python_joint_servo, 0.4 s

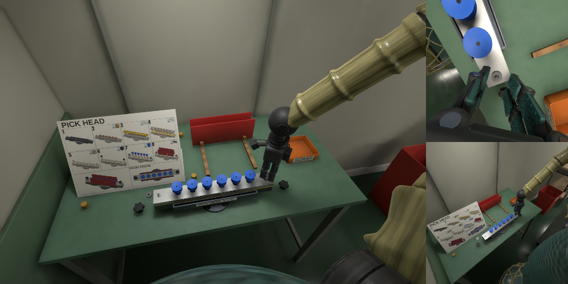R joints 154 45 -5 134 100 37 8, 486 -399 971, -1 0 -100, 64 -77 0, 36. Torso joints 723. Base. Head -22 44. Camera 127 -31 1575, 67 -27 -70, -37 -93 0
arm.servo_j([2.684, 0.784, -0.093, 2.343, 1.753, 0.650, 0.139])
arm.gripper.move(0.036)
torso.move(0.723)
base.move(0.000, 0.000, 0.000)
head.move(-0.384, 0.768)

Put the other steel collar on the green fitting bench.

arm.servo_j([2.622, 0.780, -0.078, 2.335, 1.699, 0.613, 0.189])
